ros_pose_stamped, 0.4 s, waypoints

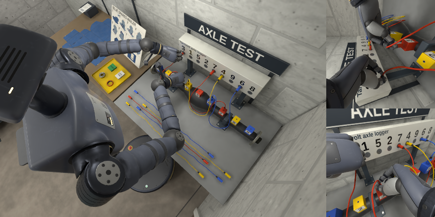R 525 213 172, 30 60 -74, 91 -40 5, 0, tips 16 38 125, 16 56 127, 6 44 74, -10 40 66, -21 39 60. L 579 289 223, 71 20 -67, -27 96 0, 0, tips 17 -35 124, 17 -55 126, 6 -43 75, -10 -40 66, -21 -39 59. Base. Camera 270 -334 1027, 7 42 -91, 88 -46 -14
right_pose: {position: {x: 0.5255, y: 0.2132, z: 0.1724}, orientation: {x: -0.777, y: -0.518, z: -0.312, w: 0.175}}
right_gripper: {position: 0.0000}
right_thumb: {thumb_x: 0.0162, thumb_y: 0.0380, thumb_z: 0.1248}
right_index: {index_x: 0.0163, index_y: 0.0556, index_z: 0.1265}
right_middle: {middle_x: 0.0063, middle_y: 0.0438, middle_z: 0.0743}
right_ring: {ring_x: -0.0101, ring_y: 0.0400, ring_z: 0.0658}
right_little: {little_x: -0.0214, little_y: 0.0391, little_z: 0.0600}
left_pose: {position: {x: 0.5793, y: 0.2889, z: 0.2227}, orientation: {x: -0.123, y: 0.906, z: 0.056, w: 0.402}}
left_gripper: {position: 0.0000}
left_thumb: {thumb_x: 0.0169, thumb_y: -0.0348, thumb_z: 0.1244}
left_index: {index_x: 0.0166, index_y: -0.0549, index_z: 0.1257}
left_middle: {middle_x: 0.0058, middle_y: -0.0432, middle_z: 0.0746}
left_ring: {ring_x: -0.0102, ring_y: -0.0399, ring_z: 0.0660}
left_little: {little_x: -0.0211, little_y: -0.0388, little_z: 0.0594}
base: {forward: 0.0000, left: 0.0000, turn_left: 0.000}

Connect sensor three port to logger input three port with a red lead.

right_pose: {position: {x: 0.5285, y: 0.2111, z: 0.1440}, orientation: {x: -0.785, y: -0.517, z: -0.296, w: 0.172}}
right_thumb: {thumb_x: 0.0151, thumb_y: 0.0498, thumb_z: 0.1204}
right_index: {index_x: 0.0176, index_y: 0.0438, index_z: 0.1213}
right_middle: {middle_x: 0.0063, middle_y: 0.0439, middle_z: 0.0700}
right_ring: {ring_x: -0.0101, ring_y: 0.0400, ring_z: 0.0628}
right_little: {little_x: -0.0204, little_y: 0.0391, little_z: 0.0568}
left_pose: {position: {x: 0.6031, y: 0.3019, z: 0.2239}, orientation: {x: -0.132, y: 0.901, z: 0.054, w: 0.409}}
left_thumb: {thumb_x: 0.0148, thumb_y: -0.0440, thumb_z: 0.1221}
left_index: {index_x: 0.0174, index_y: -0.0496, index_z: 0.1231}
left_middle: {middle_x: 0.0058, middle_y: -0.0432, middle_z: 0.0716}
left_ring: {ring_x: -0.0102, ring_y: -0.0399, ring_z: 0.0630}
left_little: {little_x: -0.0211, little_y: -0.0388, little_z: 0.0564}
base: {forward: 0.0001, left: 0.0000, turn_left: 0.000}
